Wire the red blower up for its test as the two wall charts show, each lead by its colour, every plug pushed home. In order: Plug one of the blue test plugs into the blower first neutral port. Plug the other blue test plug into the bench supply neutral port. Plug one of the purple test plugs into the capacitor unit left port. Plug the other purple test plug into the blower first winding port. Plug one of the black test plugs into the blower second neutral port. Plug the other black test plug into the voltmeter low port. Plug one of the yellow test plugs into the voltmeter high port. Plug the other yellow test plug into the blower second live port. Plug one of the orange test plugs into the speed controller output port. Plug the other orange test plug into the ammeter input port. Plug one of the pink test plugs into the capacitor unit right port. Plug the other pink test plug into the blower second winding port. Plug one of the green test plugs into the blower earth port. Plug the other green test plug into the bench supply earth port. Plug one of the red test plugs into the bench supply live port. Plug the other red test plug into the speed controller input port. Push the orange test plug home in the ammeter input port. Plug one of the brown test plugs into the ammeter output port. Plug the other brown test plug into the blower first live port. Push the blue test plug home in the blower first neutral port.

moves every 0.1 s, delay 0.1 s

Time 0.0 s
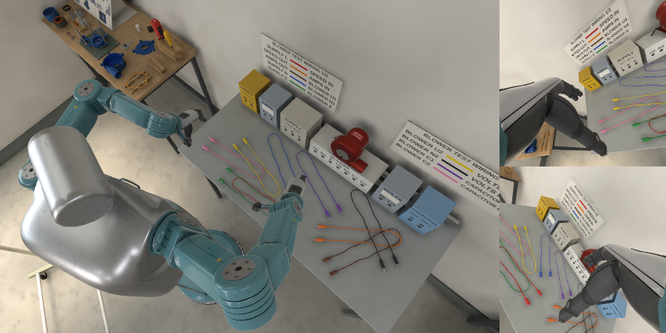C565 R511733325500600500540500591096t515488623i521606624m504606625e484636253 L424736396500600500460500408096t515512623i521394624m504394625e348689406

hold
Lm500502500
Li498500500m500519499
Li496500500m500544485
Li495500500m501556462
Li496500500m502543456
Lm502519467
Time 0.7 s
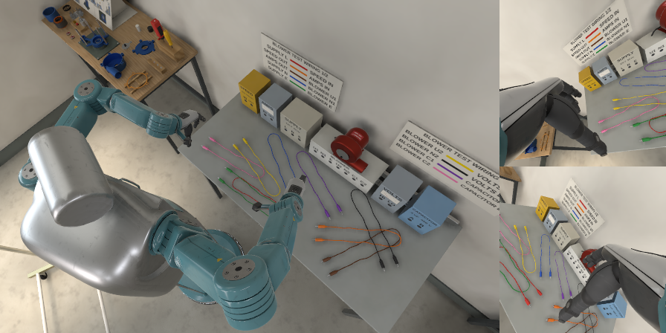C565 R511733325500600500540500591096t515488623i521606624m504606625e484636253 L424736396500600500460500408077t515512623i517394624m505446601e348689406

Lm501505486
Lm501502493
Lm500500495
Rm500498500
Ri498500500m500481499
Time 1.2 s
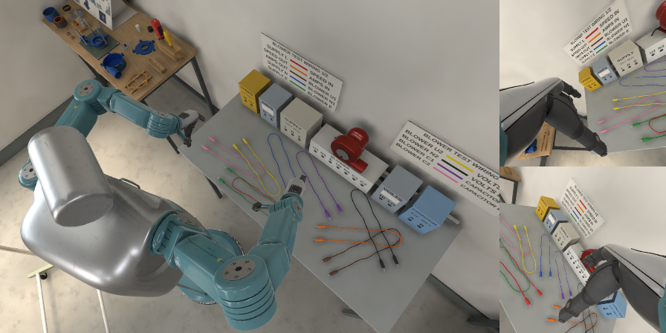C565 R511733325500600500540500591096t515488623i521606624m504606625e484636253 L424736396500600500460500408072t515512623i516395624m506456574e348689406

Ri496500500m500456485
Ri495500500m501444462
Rm502457456
Ri498500500m502480467
Rm501495486
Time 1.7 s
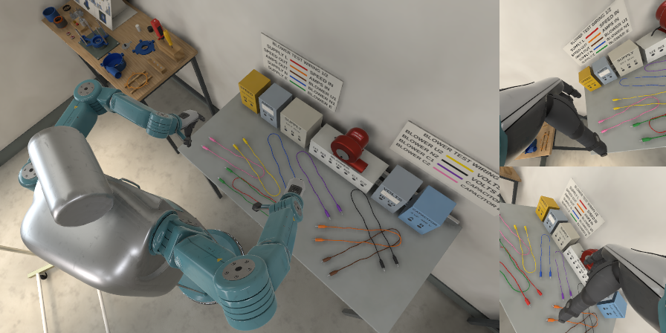C565 R511733325500600500540500591072t515488623i516604624m505546586e484636253 L424736396500600500460500408072t515512623i516395624m506456574e348689406

Rm501498493
Rm500500495
R500502500 L500501500
R500505500e500506500 L500505500e500501500
R500511500e499510501 L500511500e500504501
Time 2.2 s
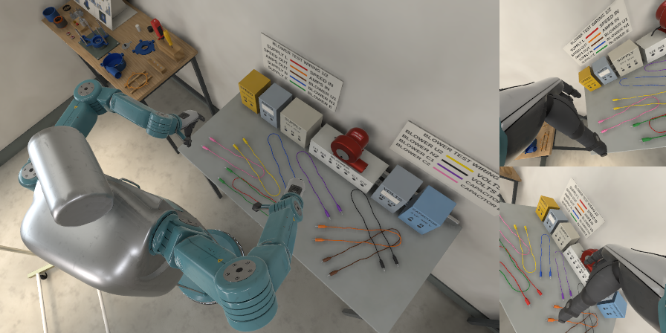C565 R511733325500600500540500592072t515488623i516605624m506543574e484636253 L424736396500600500460500408072t515512623i516395624m506456574e348689406

R500516500e499515502 L500516500e500509501
R500521501e501522498 L500520500e501513501
R500525501e503529495 L500525500e501517501
R500527500e504532493 L501528500e501520501
R500526499e503529495 L501526500e501520501
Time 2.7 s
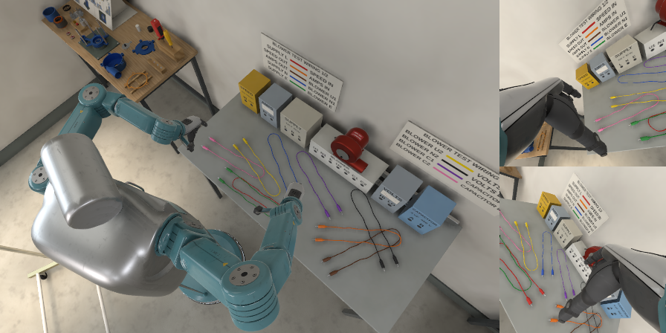C565 R511744325500600500540500591072t515488623i516605624m506543574e485646252 L424747396500600500460500408072t515512623i516395624m506456574e349695406

R500523500e502525498 L500523500e501519502
R500520500e499520501 L499520500e501518502
R500520500e499519502 L500520500e501518502
R500520500e499519502 L500520500e501518502
R500521501e500521500 L500521500e501519502
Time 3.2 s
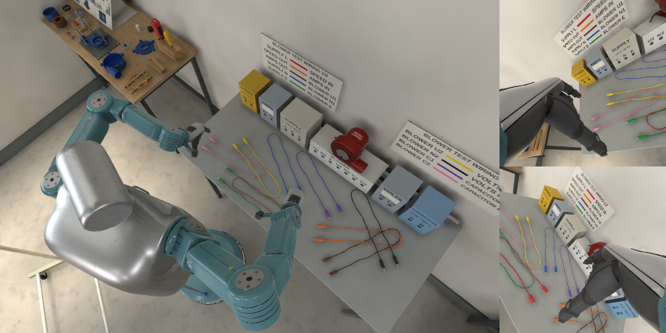C565 R511757325500600500540500591072t515488623i516605624m506543574e486661251 L424760396500600500460500408072t515512623i516395624m506456574e349707407

R500521501e499520502 L500521500e501519502
R500522500e499520502 L500522500e502520502
R500522500e499521501 L500522500e502520502
R500522500e500522501 L500522500e502520503
R500520500e498518503 L500520500e502519503
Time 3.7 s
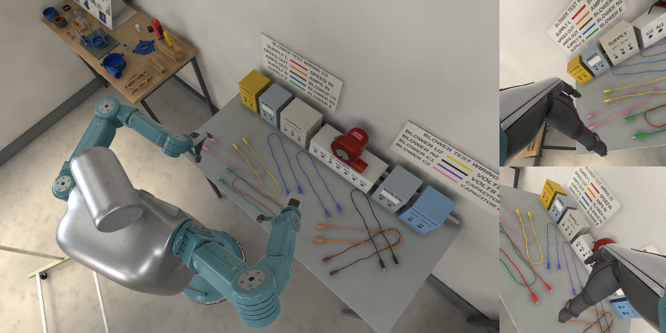C565 R511767326500600500540500591072t515488623i516605624m506543574e485670252 L424770396500600500460500408072t515512623i516395624m506456574e350715408

R500520500e498517504 L500520500e502519503
R499521500e499520502 L500521500e502519503
R500521500e499519502 L500521500e502519503
R500520500e498518503 L500519500e502518503
R500521500e498519502 L500520500e502518503
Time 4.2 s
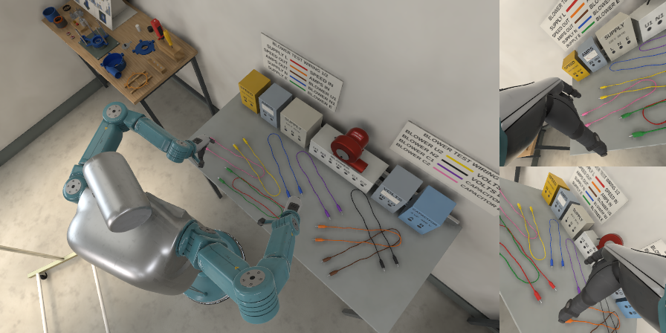C565 R511778325500600500540500591072t515488623i516605624m506543574e485680253 L424781396500600500460500408072t515512623i516395624m506456574e351725410

R500521500e498519503 L500521500e503519504
R500518500e495513508 L500519500e503518504
R500514500e490501520 L500514500e502515504
R499509500e492498516 L500508500
R499503500e497499506
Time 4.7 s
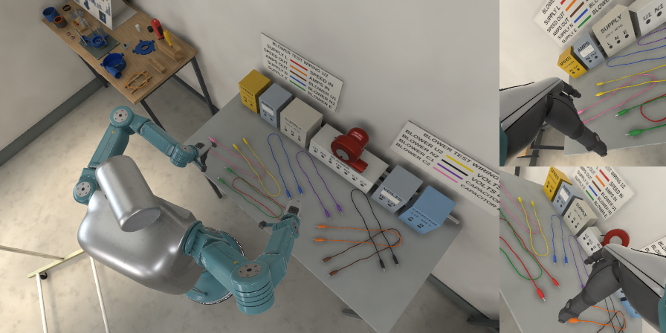C565 R511787325500600500540500591072t515488623i516605624m506543574e482687257 L424790396500600500460500409072t515512623i516395624m506456574e352734412

Re500501499
hold
hold
hold
hold
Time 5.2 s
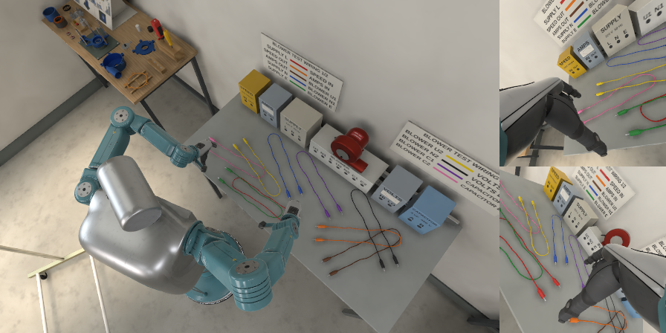C565 R511787325500600500540500591072t515488623i516605624m506543574e481687259 L424790396500600500460500408072t515512623i516395624m506456574e352735412

hold
R501502501499498499500
R503503503498496498500
R504505505496494496500e509505503
R505507507495491495500e513508503
R507508509494488494500e516510504
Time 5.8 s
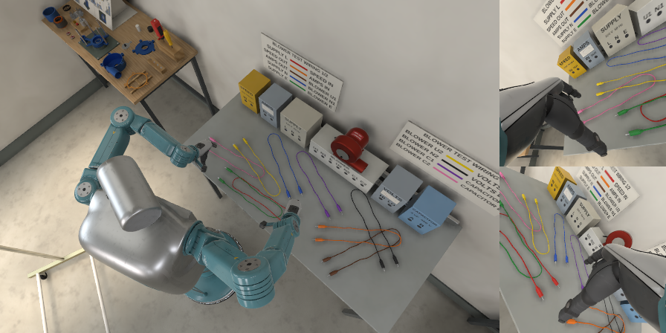C565 R512788326504600497536502593072t515488623i516605624m506543574e483688260 L424790396500600500460500408072t515512623i516395624m506456574e352735412

R508509510493486493500e518512506
R508510513492483493500e520514507
R508511515492481492500e521517508
R507512517491480492500e522520508
R506512518491478493500e523523508
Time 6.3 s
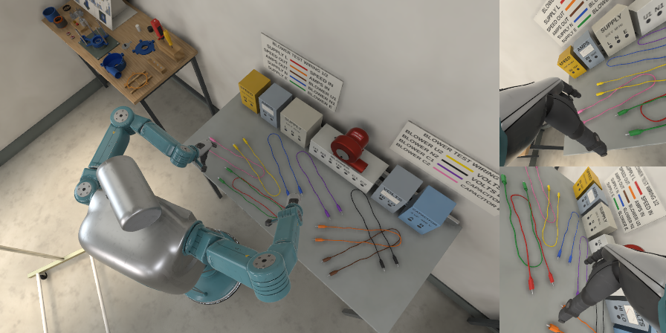C565 R516793332519597487510511599072t515488623i516605624m506543574e493694264 L424790396500600500460500408072t515512623i516395624m506456574e352735412

R505512519492476494500e523526508
R503512519493474494500e522528508
R502512518493474495500e521531507
R500511518494473497500e520534506
R499511517495472499500
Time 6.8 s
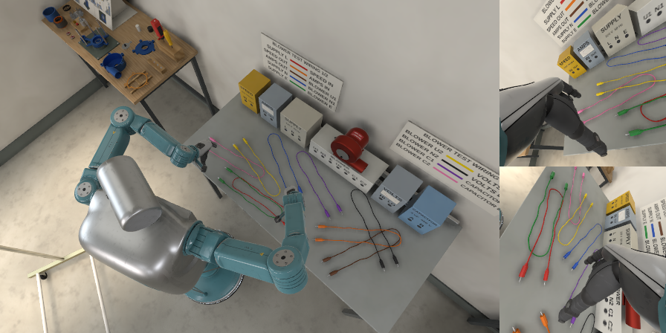C565 R519799342536592486469526592072t515488623i516605624m506543574e504708268 L424790396500600500460500408072t515512623i516395624m506456574e352735412

R498510515497471500500
R497508513499472502500
R497506510502472503500
R497506507504472504500
R497505505506473505500e504537495
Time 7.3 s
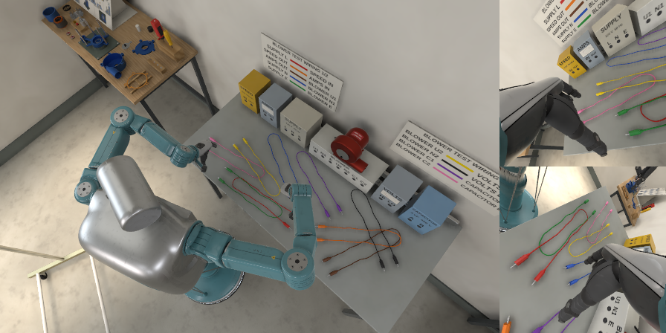C565 R517804350538592501428529564072t515488623i516605624m506543574e512728270 L424790396500600500460500408072t515512623i516395624m506456574e352735412

R498503502508475505500e500537493
R498502499511477505500e498536491
R499500497512478505500e496532491
R500500494513480505500e494527490
R501500493514483504500e493525490
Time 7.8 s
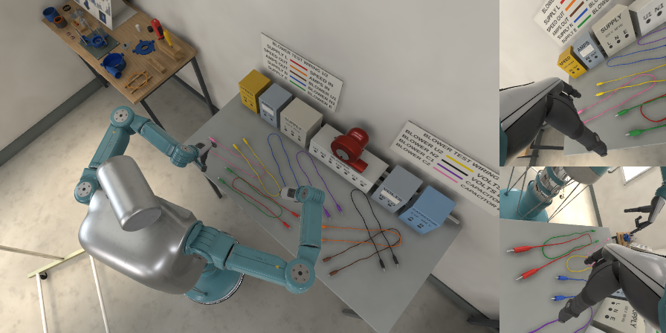C565 R515805352522593530405513529072t515488623i516605624m506543574e511747266 L424790396500600500460500408072t515512623i516395624m506456574e352735412

R501498492514486504500e492521489
R501498491513488503500e492518490
R502498492512490502500e492516491
R502498493511492501500e494513494
R502498493509494501500e495510495
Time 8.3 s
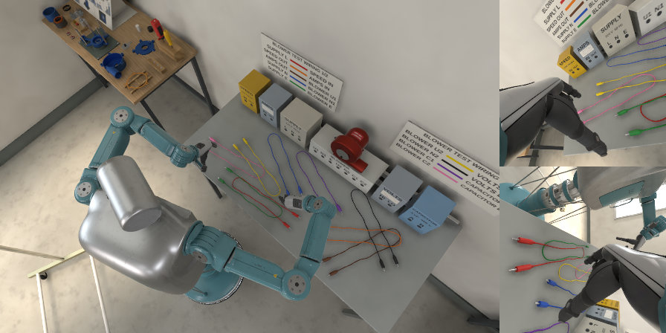C565 R515804348504582557400501504072t515488623i516605624m506543574e507760260 L424790396500600500460500408072t515512623i516395624m506456574e352735412

R501499495507495501500e496507496
R501499497504497500500e498503498
hold
R500500499500500500500
hold
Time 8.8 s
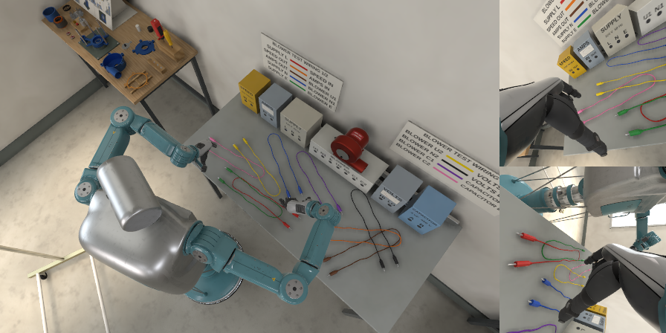C565 R516803347499577564400500498072t515488623i516605624m506543574e506762259 L424790396500600500460500408072t515512623i516395624m506456574e352735412

hold
hold
L500501499
L499502497497500500500
L499504493494501500500
L498507489490501500500
